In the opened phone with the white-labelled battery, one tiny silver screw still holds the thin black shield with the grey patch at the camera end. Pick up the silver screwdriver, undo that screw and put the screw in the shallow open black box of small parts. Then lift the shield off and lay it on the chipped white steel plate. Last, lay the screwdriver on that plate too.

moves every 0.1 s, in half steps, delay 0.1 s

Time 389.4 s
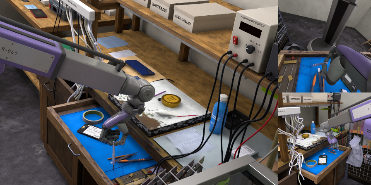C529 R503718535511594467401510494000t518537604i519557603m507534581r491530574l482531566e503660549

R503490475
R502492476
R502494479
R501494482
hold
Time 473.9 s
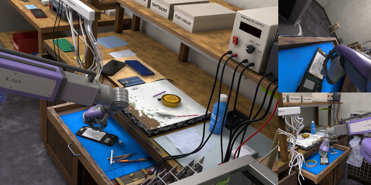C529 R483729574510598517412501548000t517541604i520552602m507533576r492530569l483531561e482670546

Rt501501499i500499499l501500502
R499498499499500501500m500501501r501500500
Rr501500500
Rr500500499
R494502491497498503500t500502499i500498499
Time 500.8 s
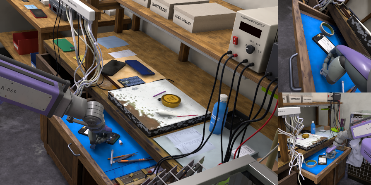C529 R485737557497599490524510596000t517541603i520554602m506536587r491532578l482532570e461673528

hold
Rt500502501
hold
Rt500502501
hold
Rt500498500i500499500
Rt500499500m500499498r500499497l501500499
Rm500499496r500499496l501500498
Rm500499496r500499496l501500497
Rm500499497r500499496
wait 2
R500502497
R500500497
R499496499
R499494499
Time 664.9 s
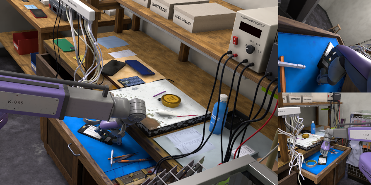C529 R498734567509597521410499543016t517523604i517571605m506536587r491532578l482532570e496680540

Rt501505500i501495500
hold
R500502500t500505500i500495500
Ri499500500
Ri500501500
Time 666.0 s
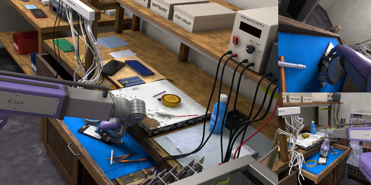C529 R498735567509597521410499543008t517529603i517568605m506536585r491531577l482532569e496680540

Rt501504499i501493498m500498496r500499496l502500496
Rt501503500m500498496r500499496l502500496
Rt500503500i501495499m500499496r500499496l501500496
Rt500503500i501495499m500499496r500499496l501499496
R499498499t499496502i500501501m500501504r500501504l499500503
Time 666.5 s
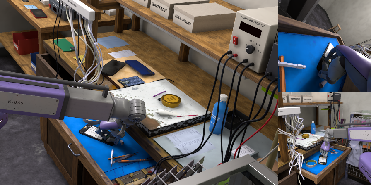C529 R498735567509597521410499543000t518536602i519562603m506533579r491530572l484531562e496680541

R499496499i499503502m500502504r500502506
Rl499501505
Rt500497502m500501503r500501503l499502507
R499498499t500498501i499504501m500501503
R499496499t500494502i499508501m500501503
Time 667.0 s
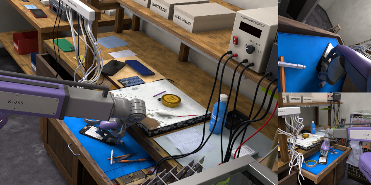C529 R498734567509597521410499543003t517532604i518563605m506535583r491531578l482532568e496680540

R499492499t498489501i498512501m500501503
R501488499t500492500i498513501m500501502
R503486497t500496499i498511501
R507486493501500501500i500501500
R509488489i501496500
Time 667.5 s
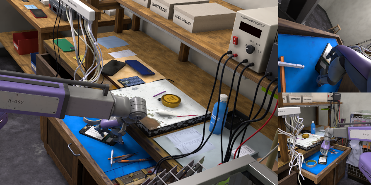C529 R498732566509597521410499543020t517522604i516578606m506536587r491532578l482532570e496678540

R507492490500500503500
hold
R500498497501500501500
R499500499
hold
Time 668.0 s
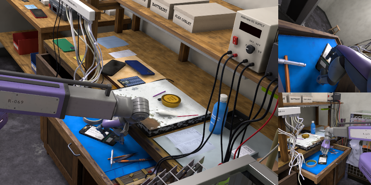C529 R499731565507597521410497543018t517522604i517573606m506536587r491532578l482532570e499677539

hold
hold
R499506499500498500500
R499512499500496500500
R500514500
R500510500
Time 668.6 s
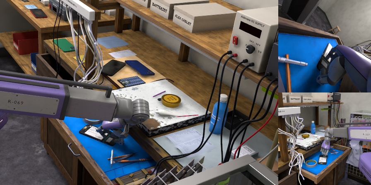C529 R499733565507597522409497542018t517522604i517573606m506536587r491532578l482532570e499679539

R499508499
R499506499
hold
Ri499500500
hold
Ri499501500
hold
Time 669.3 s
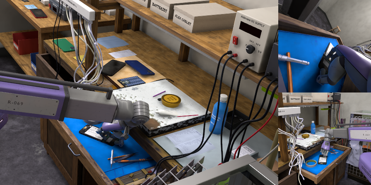C529 R499735565506597522409497542017t517522604i517572605m506536587r491532578l482532570e499681539

Rt500503500i500497501
Rt500505500i500496501
hold
Rt500499500i500495500
Ri501495499
Rt500499499i500499499
Rt501503499i501497498m500500499r500499498l501500499
Rt501506498i501494497m500498496r500499496l501499497
Rt501506498i501492497l502499496
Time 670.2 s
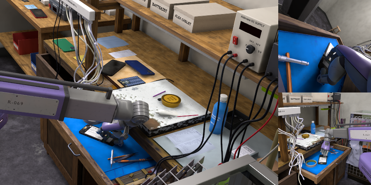C529 R499735565507597522409497542013t517525604i517569605m507536586r491532578l482532570e499681539

Rm500498496r500499496l502499496
Rm500498496r500499496l502500496
Rm500498496r500499496l501499496
Rm500499496r500499496l501499496
Rm500499496r500499496l501499496
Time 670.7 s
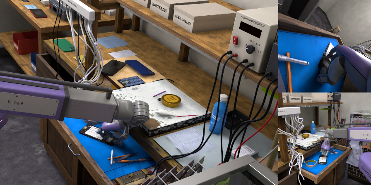C529 R499735565507597522409497542011t517525604i517569605m507533580r492530572l484531563e499681539

Rm500499496r500499496
Rm500499496r500499496l500500498
Rm500499496r500499496l500501498
hold
Rm500500497r500500496l500501499
hold
hold
Rm500501498r500500497
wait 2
R499498499
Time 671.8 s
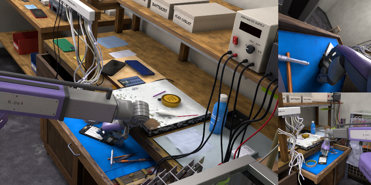C529 R499735565507597522409497541011t517525604i517569605m507532570r492528564l483531557e499681539

R499496499
R499494499i501493497r500501498l501500500
R500490497t500502499i501496498m500500501r500501499l501500501
R500490497i501496499m500500503r499501500l501500503
R499486499m500501504r499501502l500500504
R499482499m500501504l500500504
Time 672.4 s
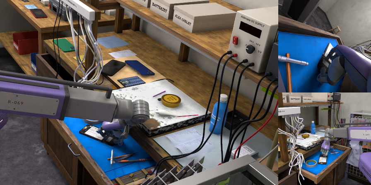C529 R499734565507597522409497542010t517526604i518569605m507532571r492529565l483531557e499679539

R500480500m500501504r500500501l500500504
hold
R497494500
hold
R499498499
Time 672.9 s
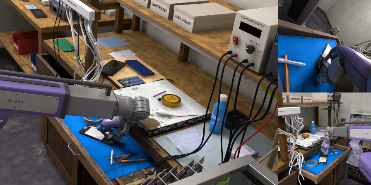C529 R499730565507597522409497542010t517526604i518569606m507533576r492529568l482531561e499677539

hold
R497494497
R493486496
R490470493
R484450490500502500500
R484430490500506500500
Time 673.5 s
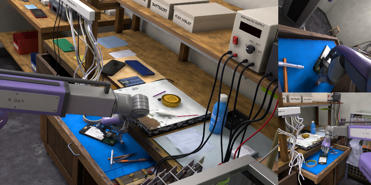C529 R498727564507597522409497542010t517526604i518569606m507533576r492529568l482531561e498675539

R486414491500512500500
R493406496500514500500i500495498
R496404499500516500500t500502499m500500499r500500498l501500500
R506410514499518501500t500503499i501494497m500499497r500500497l501500499
R520424537499520501500t499504499i501493497m500499496r500500496l501500498
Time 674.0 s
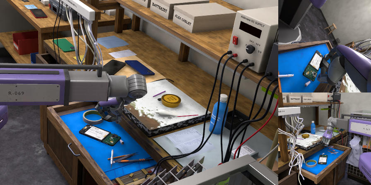C529 R496705563509597520414497552010t517526604i517569605m507533576r492529568l483531561e493657535

R534442557499520504500i501492497m500499496l501500498
R544456569497522506500t500505498m500500497r499500497l501500498
R548470577499522504500
R546486581500520503500t501506498i501494498m500500499r499500498
R544498581501518501500t501505499m500500499r500500498
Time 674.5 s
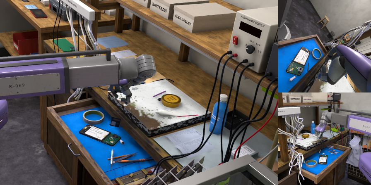C529 R506693579509598516425496566002t517530602i519562603m507533571r492529565l483531557e500646545

R535508572500516500500t500499502i499503502m499504516r499502513l499502514
R520508543t500498502m500502512r500501510l500501510
R506504514501504499500l500501508
Rm500501503r500501503l500501502
Rm500501503r499501503l500501502
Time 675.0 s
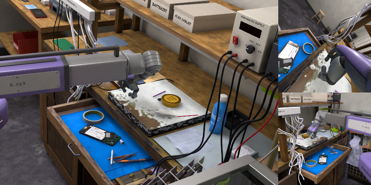C529 R512694591510598515431496573003t517531604i518564605m507534582r492530575l482531567e505647556

R499498499500500500500l500501502
R500500500m500501503l500501502e500500503
Re503500503
Re501498501
Rl501500501e500496500
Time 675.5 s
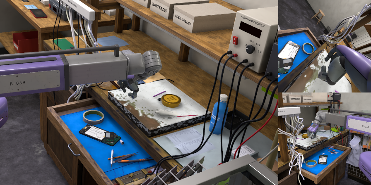C529 R512695591510598515431496573004t517531604i518564605m507536586r491531578l481532569e505646556

Re500494500
Re500496500
Rl500500501e499496501
R499496499e499494501
Re500494500
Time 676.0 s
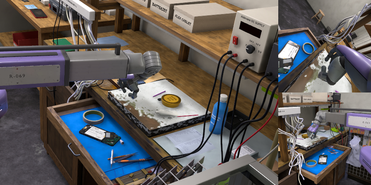C529 R512695591510598515431496573004t517531604i518564605m507536586r491531578l482532570e505645556

hold
Re500498500
hold
hold
hold
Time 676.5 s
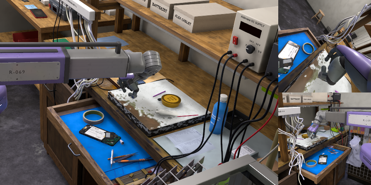C529 R512695591510598515431496573004t517531604i518564605m507536586r491531578l481532570e505644556

hold
R492498491497516500500t500498500i500502500
R483500486493530501500t500494501i499506501
R476500482490538501500t500491501i499509501
R477500483490540501500
R479500482490540501500t499496500
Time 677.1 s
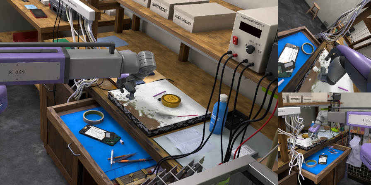C529 R509695589511599509444498583012t518526605i517569605m507536586r491531578l481532570e499644554

R479500482490540501500
R480500483490540501500
R480502483492540500500
R480502483492538500500
R479502482490538501500
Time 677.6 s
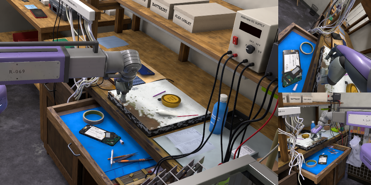C529 R505696584510599497477506597017t517522605i517573606m507536586r491531578l482532570e486643550

R480500483490538501500
R480500483490538501500
R480502483490538501500
R480502483490540501500
R483506483490538501500
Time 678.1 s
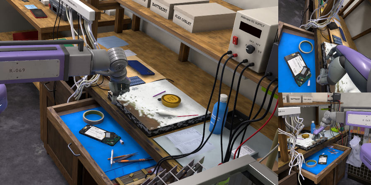C529 R500697579506599485511514598017t517522605i517573606m507536586r491531578l481532570e475642549

R485510482490538504500
R487518484490538507500
R489522486490538510500
R490526484490536513500
R492526483490536513500
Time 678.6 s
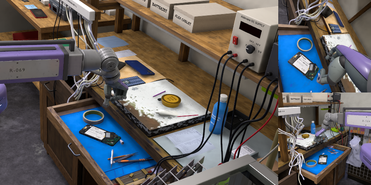C529 R496700575494597477542524588017t517522605i517573606m507536586r491531578l481532570e468643550

R492526483490536513500
R490526484489538511500
R490526484489538511500
R493526484490538513500
R493528484493536510500
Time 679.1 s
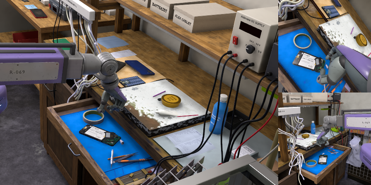C529 R493707571475593473564537567017t517522605i517573606m507536586r491531578l481532570e468648552

R494530486493538504500
R497530489496538499500
R500530492499538493500
R501532493500538489500
R503536494499538490500
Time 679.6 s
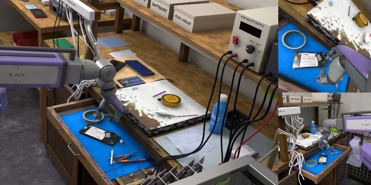C529 R491715569465591480582541541017t517522605i517572606m507536586r491531578l481532570e466654552

R503534494499540490500
R503534494500540489500i499501499
R501530496500538486500
R503528497501534482500
R508524503504528476500
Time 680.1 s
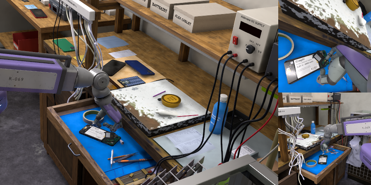C529 R492724568469595491594532510018t517522605i517574605m507536586r491531578l481532570e461662553

R513522507506524469500
R516518513506522466500
R513516513504520467500
R510510510503512477500i500501501
hold
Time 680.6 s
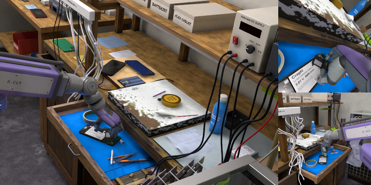C529 R496730570492600500599508490016t517522605i517571605m507536586r491531578l481532570e452670556

Ri499503501
R504500501i499504500
hold
R503500497500504503500i499505500
R503502492501516501500
R503504489503522500500
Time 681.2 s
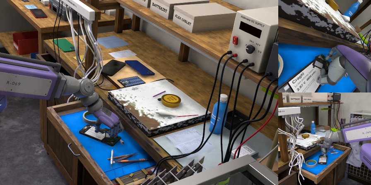C529 R497731571498600501599502486017t517522605i517572605m507536586r491531578l481532570e450671557

R501506493503522500500
R499508496503516500500i500498500
R500506497
R500504497
hold
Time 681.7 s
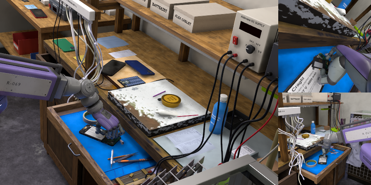C529 R497733569499600504596502471018t517522605i517574606m507536586r491531578l481532570e451673558

hold
hold
R499502499
R499504499
R499506499
R499506499
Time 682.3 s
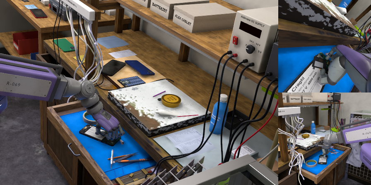C529 R497734569498600504596503471018t517522605i517574606m507536586r491531578l481532570e451674558

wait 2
Rt500501500i500498500
Rt501504499i501495500
R500500500
Rt501504500i501495500
Rt500499500i500499500
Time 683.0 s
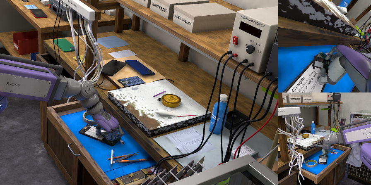C529 R497734569499600504596502471014t517525604i517570605m507536586r491531578l481532570e451674558

Rt500501500i500497499m500500499r500500498l501500500
Rt500504499i501494498m500498496r501499496l502499497
Rt500506498i501493497l502499496
Rt501506498i501493497m500498496r500499496
Rt501505499i501495498m500498496r500499496l502499496
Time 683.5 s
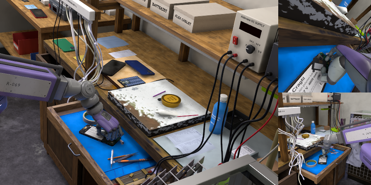C529 R497734570498600504596503471006t517529603i518565604m507534583r492531576l483531567e451674558

Rt501504499i501496499m500498496r500499496l501499496
Rt500503500m500499496r500499496
Rt500504500i500497500m500499496r500499496l501500497
Ri500499501m500499496r500499496l501500497
Rt500500501i499501501m500499496r500499496
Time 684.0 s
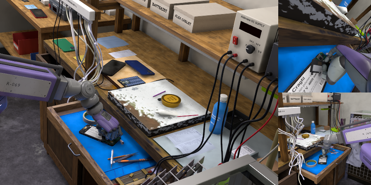C529 R497734570498600504596503471000t518535602i519559602m507532578r492529571l484530562e451674558

Rt500498501i499502501m500501498l500501499
Ri499503501m500502500r500501498l500501502
Rt500498501m499504511r499502508l499502510
Rt499496501i499503501
hold
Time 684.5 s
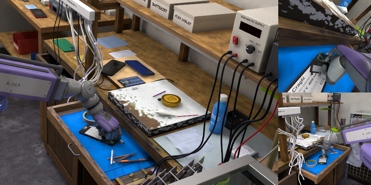C529 R497734570498600504596503471000t518535603i518561604m507533577r492529570l483531562e451674558

Rt500497501m500501503r500501503l499501505
Rm500501503l500501502
R499498499m500501502l500501502
R499494499
R499490499500502503500
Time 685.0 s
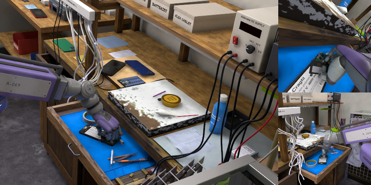C529 R497734570498600504596503471004t518531604i518564605m506536586r491531578l482532570e451674558

R493488496496504510500
R487490496493508516500
R484492496491510520500
R486496494493510521500
R486498494493510524500
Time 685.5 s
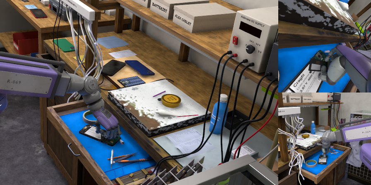C529 R494732569487599500593512465004t518531604i518564605m506536587r491531578l482532570e453671561

R487500496494510520500
R492500497496506513500
hold
hold
hold
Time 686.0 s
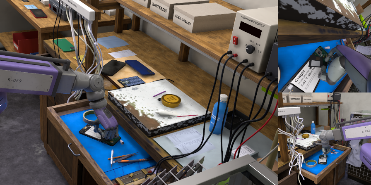C529 R492732568476597497589521460004t518531604i518564605m506536587r491531578l482532570e458670563

hold
R499500499
R497502500
R497504500
R499504499
hold
R499500496
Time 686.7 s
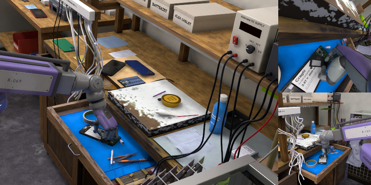C529 R491733568476597497589521460004t518531604i518564605m506536587r491531578l482532570e458671563

R497498494
R497498492
R494498489
R493500487
R493498487
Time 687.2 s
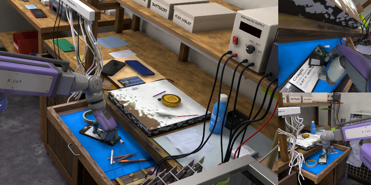C529 R491733566476597497589521460004t518531604i518564605m506536587r491531578l482532570e457671562

R494498489
R494498489
R494500489
R496500487
R496498487
